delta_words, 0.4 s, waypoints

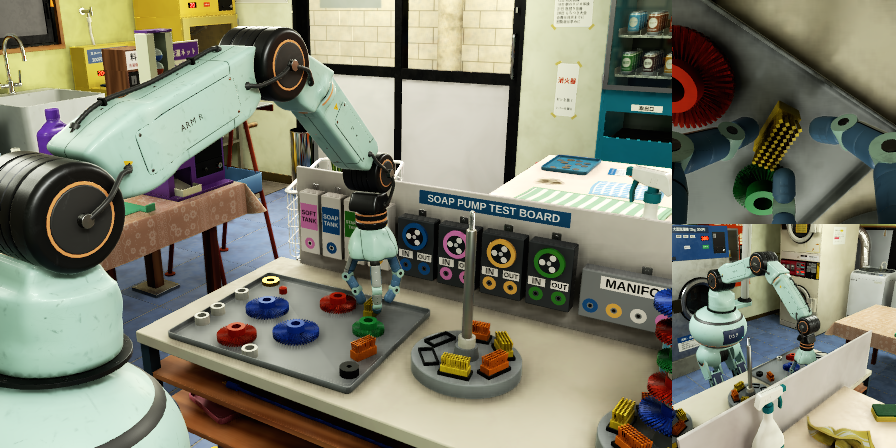R 64 572 1208, 4 100 -3, 88 -5 -47, 42, tips 0 -29 146, 25 15 147, -25 15 147. Base. Camera 1359, -1 33 95, 100 2 0

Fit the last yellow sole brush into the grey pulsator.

R up 1 close 31t500510500i489494498m511494498 B500500500
